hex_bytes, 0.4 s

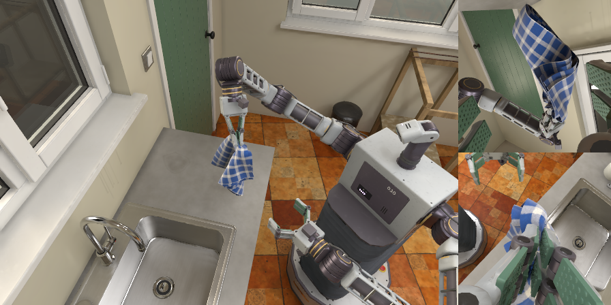R 33 742 713, 11 82 -57, -98 0 -19, 5. L 189 916 541, -61 0 80, -80 1 -61, 112. Camera 2090, 1 75 66, 100 -1 0

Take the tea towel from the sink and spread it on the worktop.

800800800800800800FFF8057F98257BA7EE814000
